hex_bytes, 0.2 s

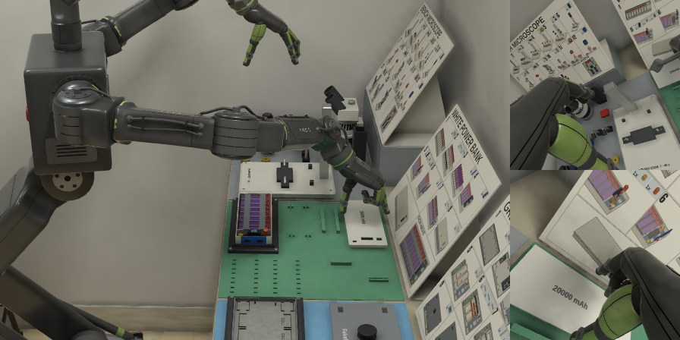R 262 918 1744, 2 100 -1, 100 -2 -2, 59, tips 15 -5 124, 15 96 126, 6 43 74, -9 40 66, -21 39 60. L 42 626 1947, 0 100 0, -98 0 -17, 96, tips 15 12 123, 21 -106 124, 4 -106 125, -13 -107 122, -28 -104 102. Base. Camera 1743, 0 43 90, 100 -1 0

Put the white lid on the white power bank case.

7FB7FA81B800800800612800800800800800800800800800800800800800800800800800800800800800000800800800800800800800800800800800800800800800800800800
